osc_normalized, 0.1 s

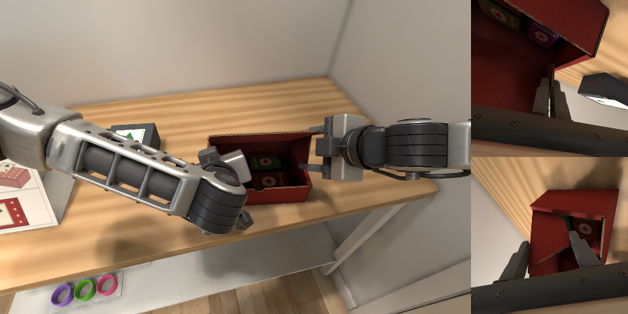R 440 -189 134, 66 31 -68, -74 11 -66, 61. L 438 10 121, 83 4 -56, -18 96 -20, 5. Base. Head -5 48. Camera 118 -7 484, 67 -6 -74, -9 -100 0

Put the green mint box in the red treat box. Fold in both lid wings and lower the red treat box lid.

[0.004, 0.000, -0.002, 0.000, 0.000, 0.000, -0.03, 0.000, 0.000, 0.000, 0.000, 0.000, 0.000, 0.87, 0.000, 0.000, 0.000, 0.000, 0.000]
